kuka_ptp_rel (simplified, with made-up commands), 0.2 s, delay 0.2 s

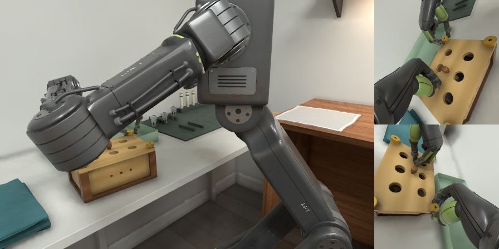R joints 47 38 -71 131 27 -83 57, 373 -56 882, 0 1 -100, 91 42 1, 17, tips 14 31 124, 23 63 125, 5 62 125, -10 42 56, -22 42 51. L joints 53 48 -66 110 78 -58 -21, 418 100 880, 0 -1 -100, -27 96 -1, 0, tips 12 -43 123, 18 -50 125, 4 -48 124, -10 -43 56, -22 -41 51. Torso joints 435. Base. Camera -26 768 1192, 22 -92 -31, -97 -22 -3

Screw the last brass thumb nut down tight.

R: PTP_REL {A1 1.06, A2 1.74, A3 -0.12, A4 -0.68, A5 3.74, A6 4.73, A7 -5.93}
R: GRIP(19.0)
R: SET_thumb({thumb_x -1.5, thumb_y -11.8, thumb_z 2.6})
R: SET_index({index_x -0.1, index_y 5.5, index_z 0.7})
R: SET_middle({middle_x 0.0, middle_y 6.6, middle_z 2.0})
R: SET_ring({ring_x 0.3, ring_y -0.9, ring_z 0.1})
